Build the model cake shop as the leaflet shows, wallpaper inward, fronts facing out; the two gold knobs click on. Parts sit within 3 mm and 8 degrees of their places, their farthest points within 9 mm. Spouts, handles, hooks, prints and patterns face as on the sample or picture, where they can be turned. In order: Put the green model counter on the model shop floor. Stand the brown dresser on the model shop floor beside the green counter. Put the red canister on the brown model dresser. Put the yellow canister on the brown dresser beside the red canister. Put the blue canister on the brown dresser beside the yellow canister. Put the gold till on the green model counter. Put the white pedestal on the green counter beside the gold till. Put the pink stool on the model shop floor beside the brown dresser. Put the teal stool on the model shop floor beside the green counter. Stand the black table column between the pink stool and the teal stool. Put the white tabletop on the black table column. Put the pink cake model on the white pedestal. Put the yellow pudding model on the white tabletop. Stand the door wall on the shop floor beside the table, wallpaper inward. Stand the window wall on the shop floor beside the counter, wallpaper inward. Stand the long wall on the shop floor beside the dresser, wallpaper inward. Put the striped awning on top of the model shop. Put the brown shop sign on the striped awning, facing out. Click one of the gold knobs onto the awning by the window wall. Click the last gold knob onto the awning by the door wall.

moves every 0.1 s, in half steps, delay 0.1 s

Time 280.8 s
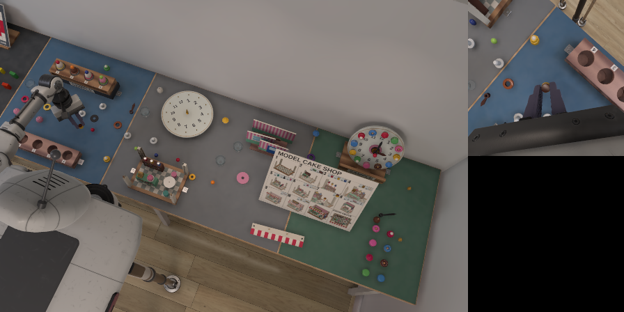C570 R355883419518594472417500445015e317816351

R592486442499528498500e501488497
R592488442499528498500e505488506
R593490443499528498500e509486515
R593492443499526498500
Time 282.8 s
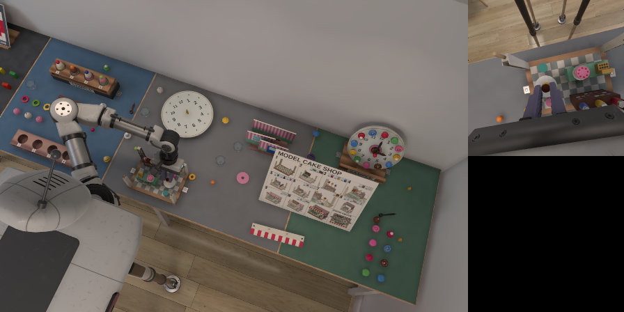C570 R445891366489594468406500533015e365815401

hold
hold
hold
R499502503
R497504504
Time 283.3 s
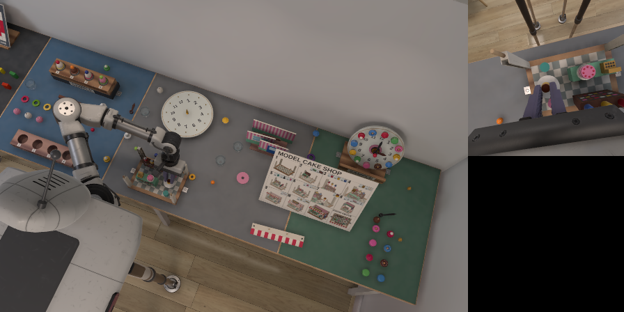C570 R445893366489594468406500534015e366817402

R495508504501502497500
R497510504
R499510503500500500500
R502508499
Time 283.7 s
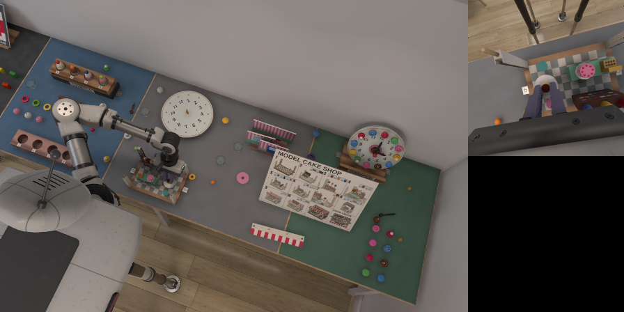C570 R445894367490594468406501534015e365818402

R502510499
R500510500
R500510500
R500510500
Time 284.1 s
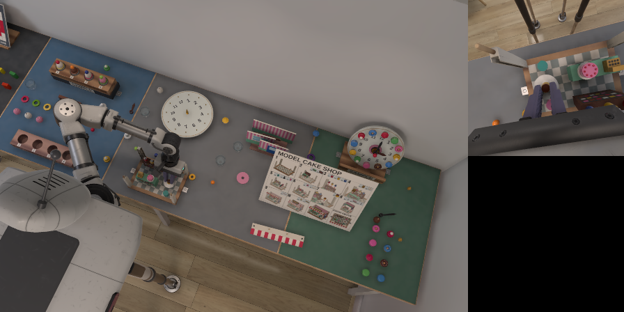C570 R445896366489594468406501534015e366819402

R500500500
hold
hold
hold
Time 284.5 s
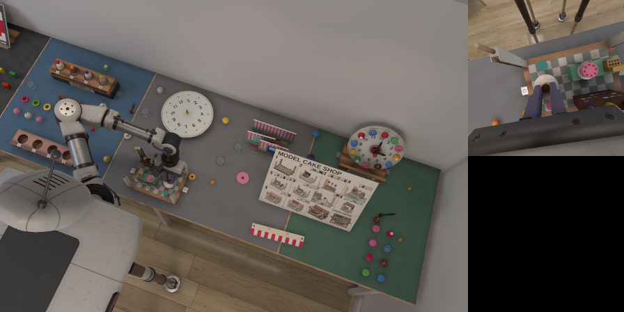C570 R445896366489594468406501534015e366819402

hold
hold
R500500500500500500513
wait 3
R500498500
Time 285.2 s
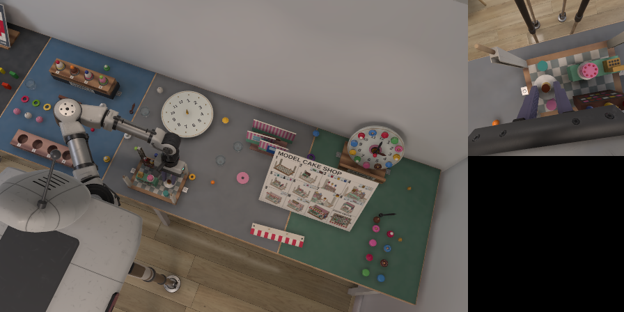C570 R445896366489594468406501534028e366819402

R502482499
R508462498500496500500
R526454494500486500500
R547458491498474501484
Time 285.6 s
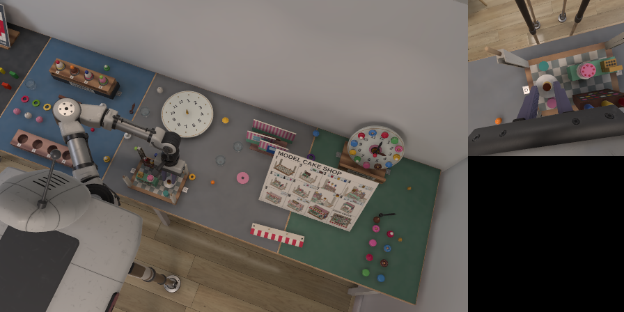C570 R445892366490594468406501533028e366817402

R566466489498466501500e542482514
R575472491498462501500e549480515
R580478496497460499500
R582482501497460499500
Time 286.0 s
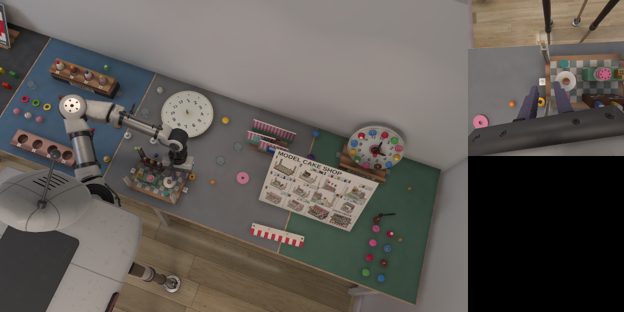C570 R457885364496594466401500511023e374813404

R583484508497460499500
R585486511499460498500
R587488517499460498500e552486507
R587490521499460498500e557484504
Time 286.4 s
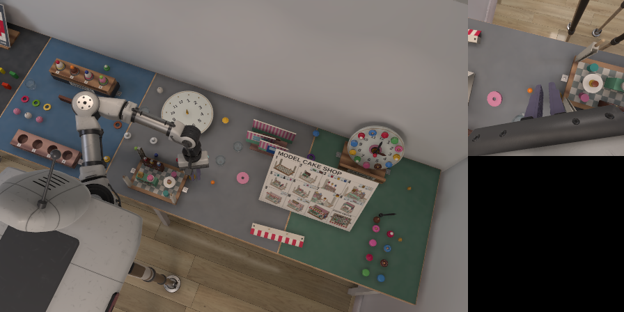C570 R475881366507593464402501482012e385812407

R590490526497460499500e559488503
R591492530497460499500
R592492536499460498500
R595494542499460498500
